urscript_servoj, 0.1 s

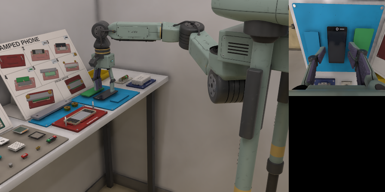R joints 45 103 -90 81 -77 92 -65, 808 -42 869, 0 0 -100, 98 19 0, 61. Torso joints 597. Base. Camera -131 837 1332, 59 -72 -37, -78 -63 -2
servoj([0.7935, 1.7985, -1.5784, 1.4182, -1.3436, 1.5985, -1.1378])
rq_move(126)
set_torso([0.597])
set_base([0.000, 0.000, 0.0000])

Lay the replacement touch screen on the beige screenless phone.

servoj([0.7939, 1.7934, -1.5834, 1.4182, -1.3478, 1.5931, -1.1307])
